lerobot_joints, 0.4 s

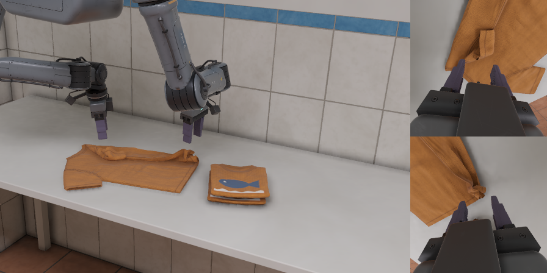R joints 12 10 -22 82 -70 -70 -3, 420 -105 904, 7 11 -99, 99 7 8, 50. L joints -26 10 -34 113 48 -75 -59, 247 141 906, 14 0 -99, -70 -71 -10, 54. Torso joints 642. Base. Camera -864 -1082 1552, 75 54 -37, 60 -80 4
{"right_j1.pos": 11.9, "right_j2.pos": 10.4, "right_j3.pos": -22.4, "right_j4.pos": 82.0, "right_j5.pos": -69.9, "right_j6.pos": -70.1, "right_j7.pos": -3.0, "right_grip.pos": 54, "left_j1.pos": -26.2, "left_j2.pos": 9.7, "left_j3.pos": -33.7, "left_j4.pos": 113.4, "left_j5.pos": 47.9, "left_j6.pos": -74.8, "left_j7.pos": -58.6, "left_grip.pos": 58, "t1.pos": 642.5, "forward.pos": 0.0, "left.pos": 0.0, "turn_left.pos": 0.0}

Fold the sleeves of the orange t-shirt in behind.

{"right_j1.pos": 17.2, "right_j2.pos": 9.7, "right_j3.pos": -26.8, "right_j4.pos": 74.8, "right_j5.pos": -71.4, "right_j6.pos": -70.8, "right_j7.pos": -9.0, "right_grip.pos": 54, "left_j1.pos": -24.4, "left_j2.pos": 8.9, "left_j3.pos": -29.9, "left_j4.pos": 110.8, "left_j5.pos": 39.4, "left_j6.pos": -79.6, "left_j7.pos": -65.9, "left_grip.pos": 58, "t1.pos": 643.6, "forward.pos": 0.0, "left.pos": 0.1, "turn_left.pos": 0.0}
